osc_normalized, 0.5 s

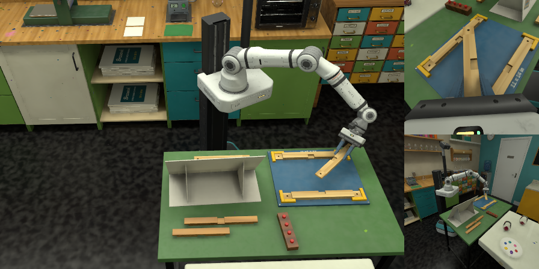R 695 210 95, 17 -65 -74, -97 -26 0, 35. Base. Camera 1497 -961 1470, -63 34 -70, 48 88 -1

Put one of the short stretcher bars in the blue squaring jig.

[0.109, 0.086, -0.036, 0.006, 0.004, 0.568, 0.63, 0.000, 0.000, 0.000]
